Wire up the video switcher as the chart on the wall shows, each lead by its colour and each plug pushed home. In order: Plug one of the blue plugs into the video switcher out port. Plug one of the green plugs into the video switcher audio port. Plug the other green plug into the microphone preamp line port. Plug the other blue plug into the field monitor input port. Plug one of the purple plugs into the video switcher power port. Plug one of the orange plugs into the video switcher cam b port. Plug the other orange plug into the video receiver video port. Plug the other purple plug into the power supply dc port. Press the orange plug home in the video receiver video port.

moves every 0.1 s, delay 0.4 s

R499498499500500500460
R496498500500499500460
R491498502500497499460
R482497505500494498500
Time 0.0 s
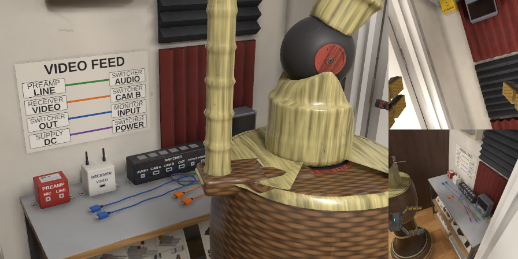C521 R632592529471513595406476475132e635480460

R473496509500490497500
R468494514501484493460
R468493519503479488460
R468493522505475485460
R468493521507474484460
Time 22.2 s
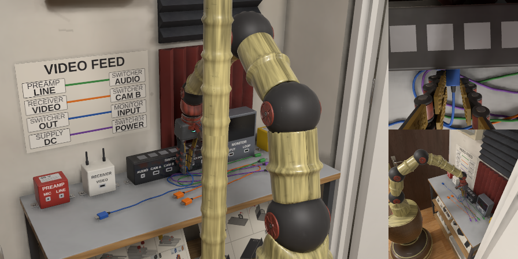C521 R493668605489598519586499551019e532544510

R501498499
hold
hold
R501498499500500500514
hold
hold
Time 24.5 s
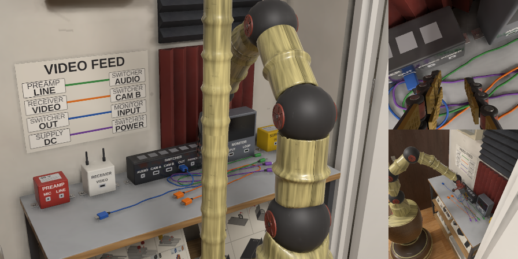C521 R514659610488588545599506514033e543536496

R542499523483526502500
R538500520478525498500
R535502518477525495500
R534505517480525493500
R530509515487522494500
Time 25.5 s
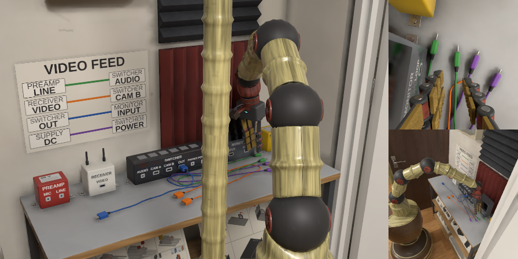C521 R556662633515598516566502425027e551552526

hold
hold
hold
hold
hold
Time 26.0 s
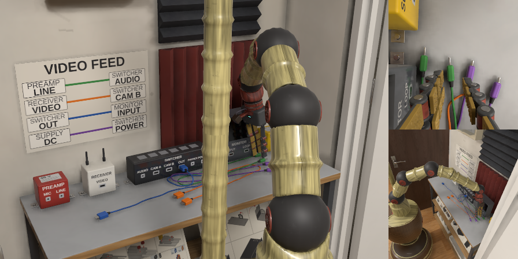C521 R560667635518598513558500418027e552556530

R499498499
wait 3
R501499499
R501501499
R500503500500499499500
R500503501
R500503501500499500500
R500503500501499500500
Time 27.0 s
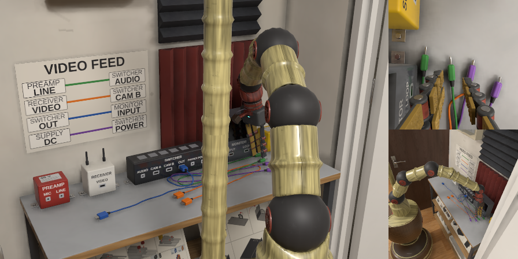C521 R560667635518598513558500419027e552556530

R500503499501499500500
R500503499
R501503500
R501504500
R500503499
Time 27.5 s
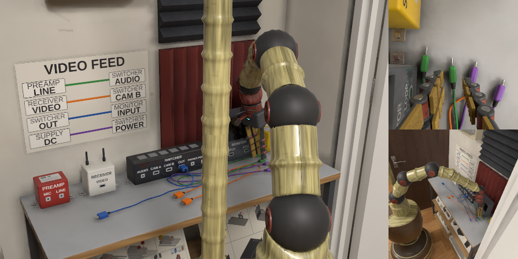C521 R560669636519597513559500420027e552557531

R500503498
R500502499
R500503499
R500502500
R500501499
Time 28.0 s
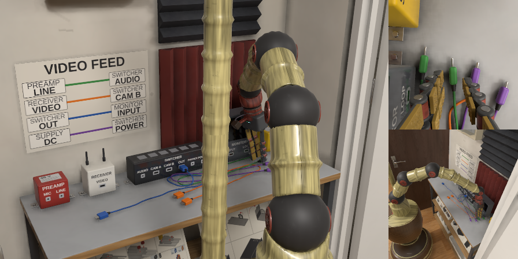C521 R560672636519597514560500420027e552558532

R501498499
hold
hold
hold
hold
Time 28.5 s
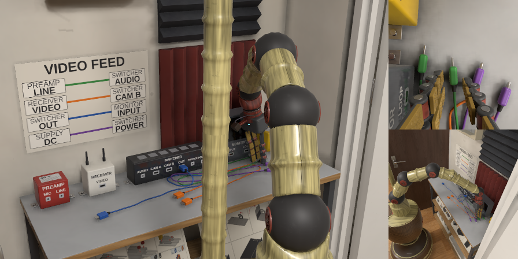C521 R560674636518597514560500420027e552559532

hold
hold
hold
hold
R500498499500500500472
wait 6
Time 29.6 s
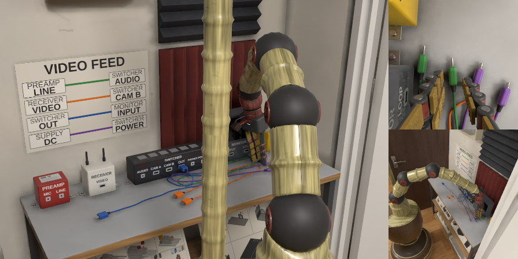C521 R560674636519597514560500420026e552559532

hold
hold
hold
hold
hold
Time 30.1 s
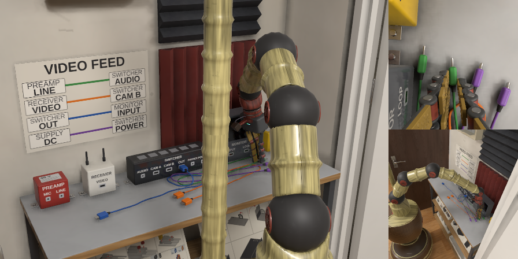C521 R560674636519597514560500420011e552559532

R500494498
R501486496
R497476490503496501500
R488468482508491504500
R479468477515487506500
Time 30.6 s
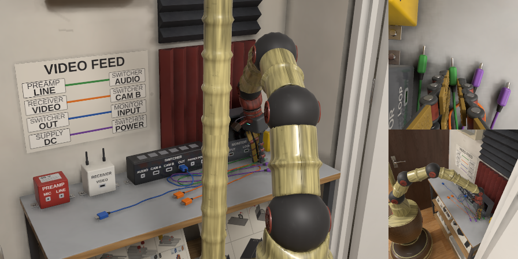C521 R560673636519597514560500420010e552559532

R473477476521485508500
R468488476523483507500
R462494475520481505500
R457498472513480501500
R454499469506480496500
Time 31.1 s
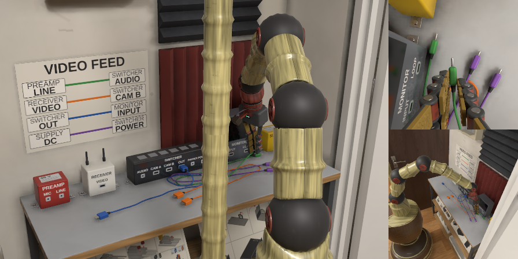C521 R553660628510594532570516431010e552546517

R451500467501480494500
R450499466499479493500
R450500466499479493500
R450499467499479493500
R450500467499478494500
